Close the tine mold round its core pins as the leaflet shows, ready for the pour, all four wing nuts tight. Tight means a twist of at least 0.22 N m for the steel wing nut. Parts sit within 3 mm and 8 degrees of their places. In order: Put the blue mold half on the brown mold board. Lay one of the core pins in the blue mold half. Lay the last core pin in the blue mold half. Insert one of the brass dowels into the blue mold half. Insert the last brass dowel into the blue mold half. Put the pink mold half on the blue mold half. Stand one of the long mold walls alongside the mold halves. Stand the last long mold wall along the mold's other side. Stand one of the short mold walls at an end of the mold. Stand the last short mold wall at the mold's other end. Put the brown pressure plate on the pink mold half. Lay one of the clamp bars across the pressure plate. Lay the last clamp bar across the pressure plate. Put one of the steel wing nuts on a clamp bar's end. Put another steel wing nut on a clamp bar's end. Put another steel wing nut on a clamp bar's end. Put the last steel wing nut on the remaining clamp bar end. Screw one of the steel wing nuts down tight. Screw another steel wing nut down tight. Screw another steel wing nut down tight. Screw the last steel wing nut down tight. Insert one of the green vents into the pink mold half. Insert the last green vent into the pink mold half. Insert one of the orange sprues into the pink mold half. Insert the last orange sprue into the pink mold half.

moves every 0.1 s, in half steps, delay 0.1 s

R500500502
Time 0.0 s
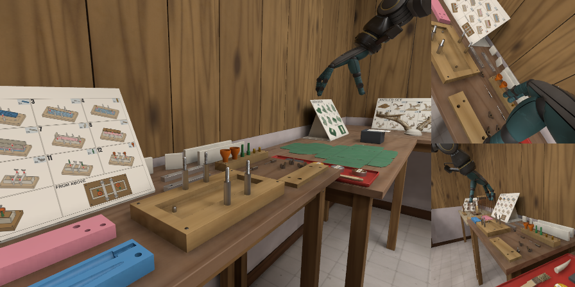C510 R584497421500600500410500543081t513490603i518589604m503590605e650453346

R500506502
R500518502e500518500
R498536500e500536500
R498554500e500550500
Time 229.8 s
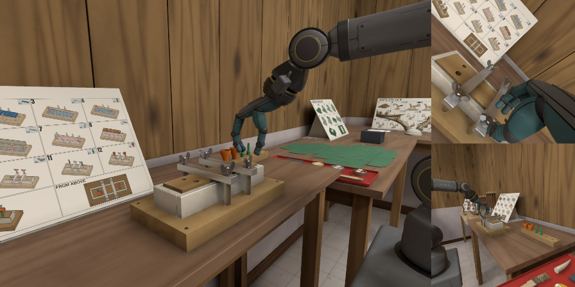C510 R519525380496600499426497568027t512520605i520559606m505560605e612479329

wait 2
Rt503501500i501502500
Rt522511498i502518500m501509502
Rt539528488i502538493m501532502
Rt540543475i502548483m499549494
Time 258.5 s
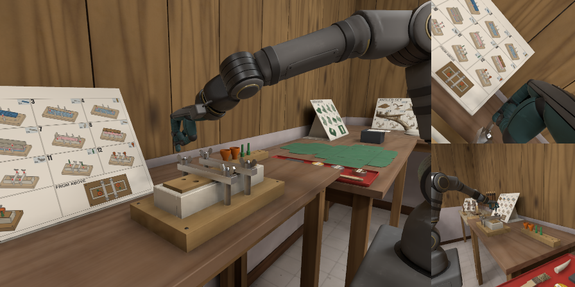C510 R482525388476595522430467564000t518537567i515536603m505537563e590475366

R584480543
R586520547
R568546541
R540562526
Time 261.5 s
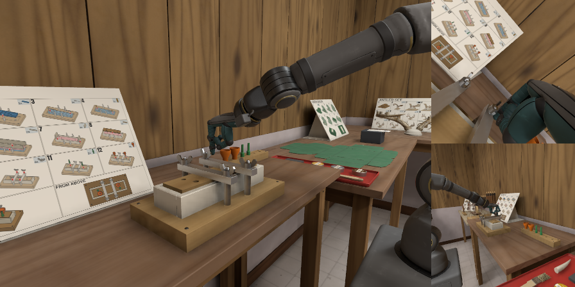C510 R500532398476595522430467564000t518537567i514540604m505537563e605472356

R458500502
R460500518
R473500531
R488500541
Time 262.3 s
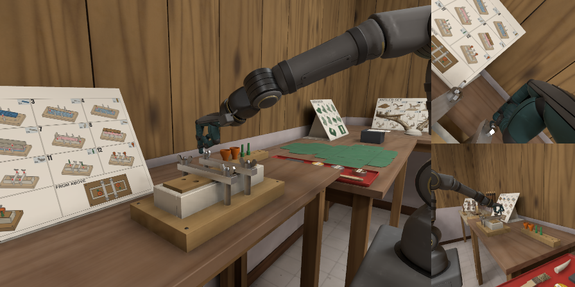C510 R494532404476595522430467564000t518537567i514540605m505537563e598473363

R542500498
R538500484
R525500468e522500462
R510500461
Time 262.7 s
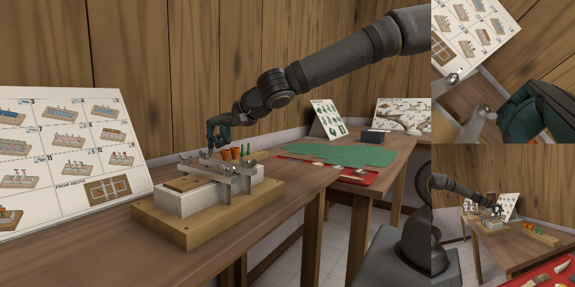C510 R501532404476594522430467564000t518537567i514542605m505537563e603472358

R492500461
R477502466i500501500
R464500480
R458500494i500501500
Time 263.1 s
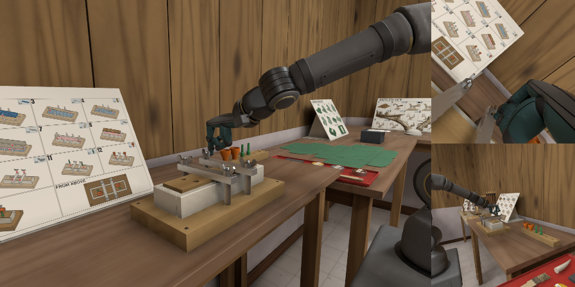C510 R499532397476595522430467564000t518537567i514541605m505537563e604472355

R459500510
R465500525i499503501
R480500538i499503501
R495500544i499503501
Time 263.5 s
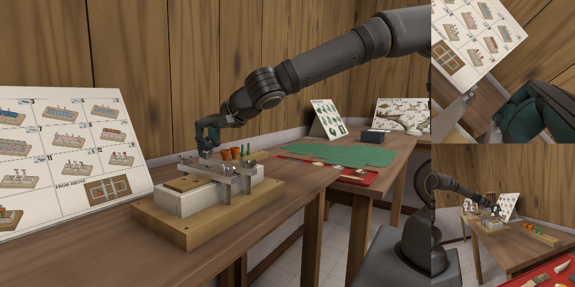C510 R493532399476595522430468564000t518537567i515537604m505537563e599473362

R514500542i499504501
R527500535i499505501
R538500522
R543500508
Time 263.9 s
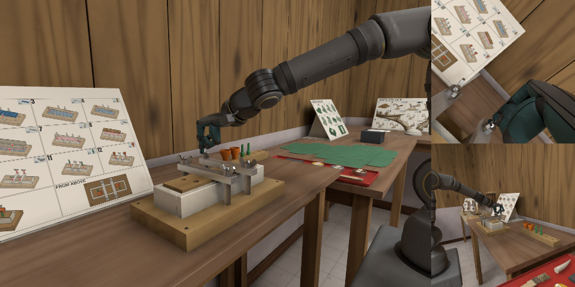C510 R495532405476595522430467564000t518537567i515539604m505537563e599473363

R541500490i499504501
R533500475
R516500463
R502500460
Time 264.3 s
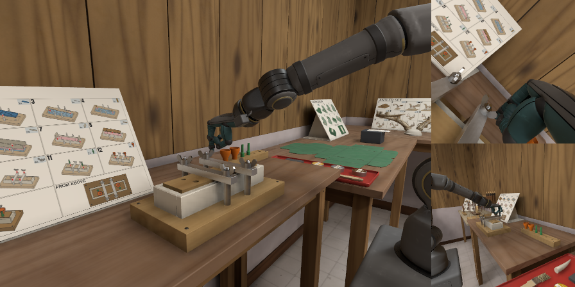C510 R501532403476594522430467564000t518537567i514542605m505537563e603472356

R484500464
R471500473i500500499
R459500486
R456500499
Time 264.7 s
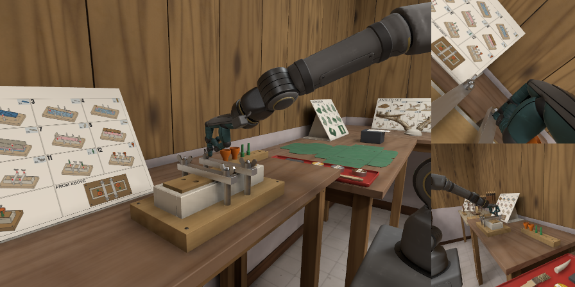C510 R499532397476595522430468564000t518537567i514540604m505537563e603472356

R460502514i500502500
R469502527
R483502532
R492502535
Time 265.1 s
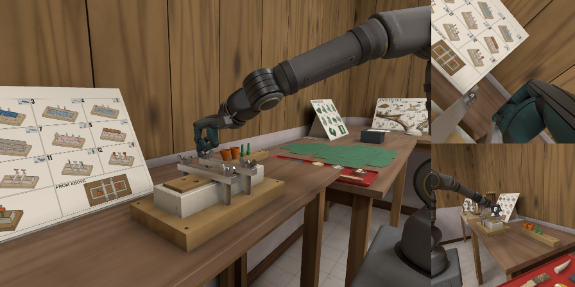C510 R492533399476595522430468564000t518537568i515537603m505537563e598473363

R503500532i499505501
R509500531i499506502
R515500528i499507502
R519500526i498508502
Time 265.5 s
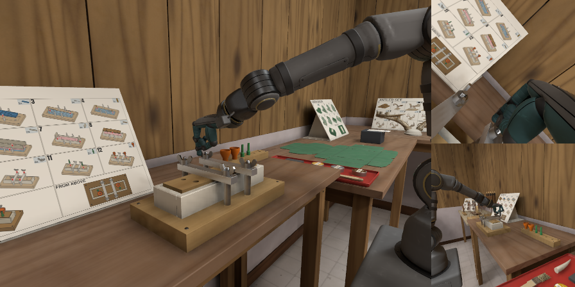C510 R492533402476595522430467563000t518536568i515535603m505537563e597473365

R522500524i498508502
R522500522i498509502
R520500522
Ri498509502
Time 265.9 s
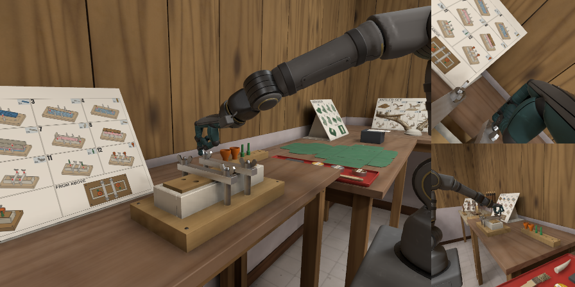C510 R493533403475594521429467563000t518537568i515537604m505537563e598473363

Ri498509502
Ri497510502
Ri497510502
R514500522i497510502
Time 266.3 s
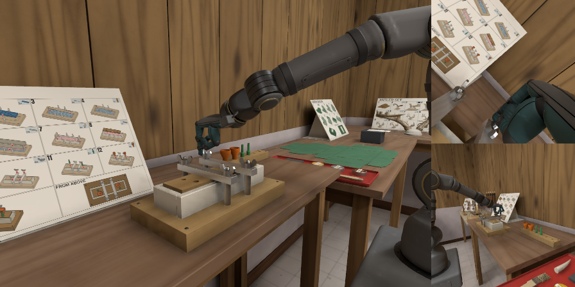C510 R493533403475595521429467563000t518537568i515538604m505537563e599473363

R509500515i497511502
R503498508i497511502
R498496500i496512502
R497492494
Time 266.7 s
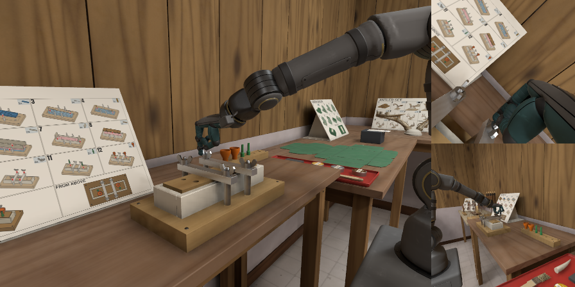C510 R493533403475595521430467563000t518537567i515539604m505537563e598473363

R497474494i496513502
R497456494i497510501
R498442498
R500444500i501495499
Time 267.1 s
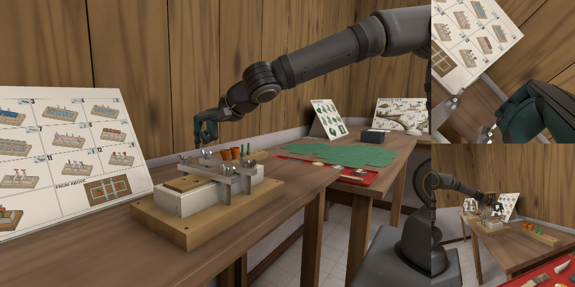C510 R492528402476595522430467564000t518537567i513548607m505537563e598473363

R500460502i501493498
Ri501493498
hold
R502498502
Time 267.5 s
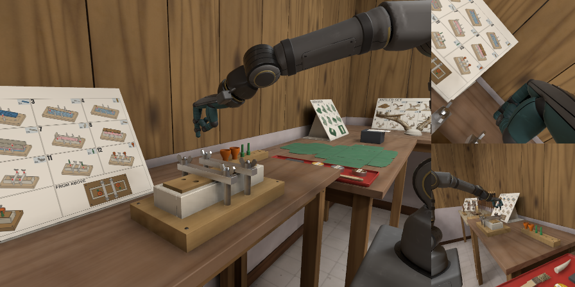C510 R492521402476595522430467564000t518537567i514541605m505537563e600473361

hold
hold
hold
Rt500500507i499507502m500500503
Rt498493525i500523504m499504519
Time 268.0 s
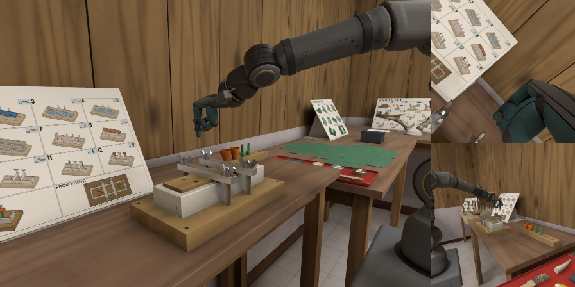C510 R492521402476595522430467564000t518537568i514541605m505537563e600473361

Rt496473536i502537502m499524537
Rt496457527i503537498m500544536
Rt497462512i503523497m501543522
Rt499475500i502514496m501527506
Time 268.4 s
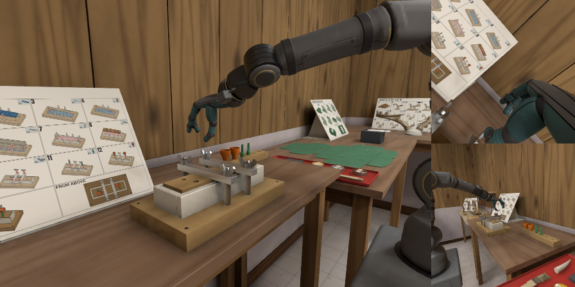C510 R492521402476595522430467564054t514506605i516579607m504567603e600473361

Ri504507498m501515500
Rt500495499i503504499
Rm500505500
hold
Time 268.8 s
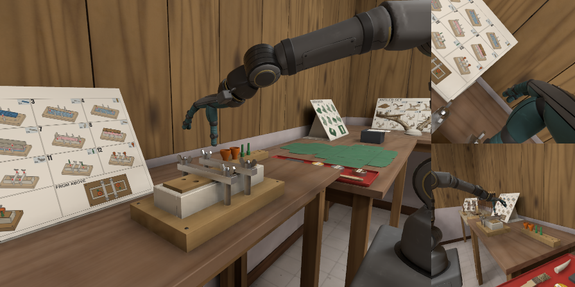C510 R492521402476595522430467564081t513489603i520589604m505589605e600473361

hold
R510498521t500503501i500495501m500497500
R522496542498500498500t500508501i500489501m500491500
R537496574495500493500t500511501i500487501m500488500
R548498597491500491500t500512500i500489500m500488500
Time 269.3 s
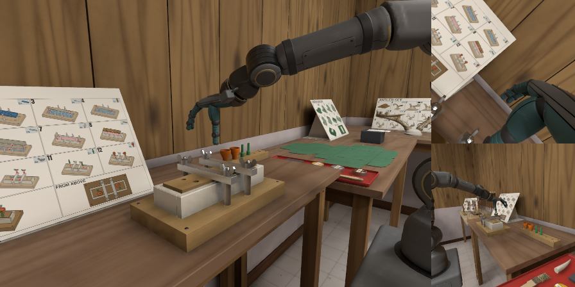C510 R495521406477595521430468564075t513495605i520580606m505584605e600472361

R556498620487500487500t500511500i500489500m500488500
R561498633482500482500t500512500i500489500m500488500
R562496639480500478500t500513500i500489500m500488500
R562498639478500476500t500512500i500490500m500488500
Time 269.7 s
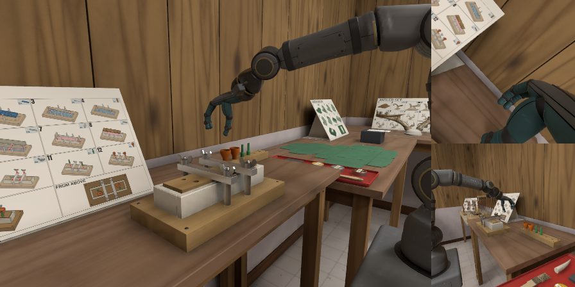C510 R504521426485598513428480566046t513509605i520566606m505568606e600473364

R560500639480500478500t500509500i500494500m500495500e486526599
R560504637484500482500t500503500i500496500m500495500e489534603
R562512637489500489500m500499500
R563522631495500493500t500504499i500497499m500496499
